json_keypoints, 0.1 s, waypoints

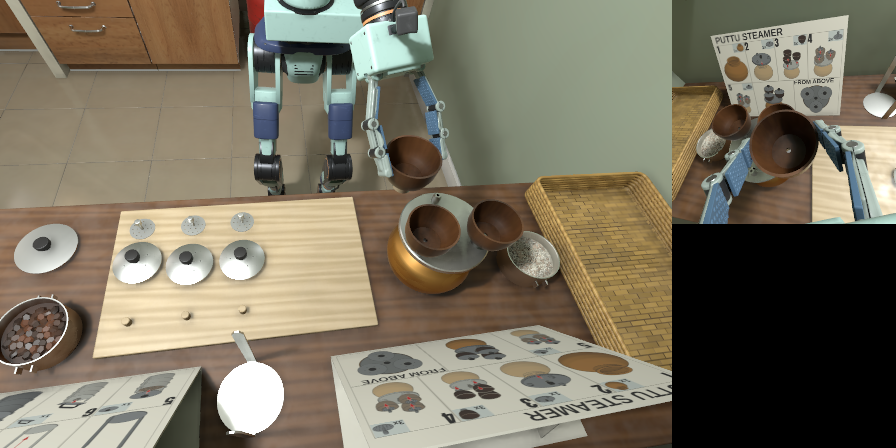R 667 135 287, 69 25 -68, 36 -93 1, 84. Camera 1025 -44 684, -52 12 -85, 8 99 9
{"arm": {"points": [584.8, 104.6, 369.4, 648.5, 183.7, 286.8, 685.7, 86.0, 288.2]}}

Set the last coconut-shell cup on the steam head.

{"arm": {"points": [578.4, 127.8, 370.3, 640.6, 204.6, 287.6, 677.3, 118.1, 288.3]}}
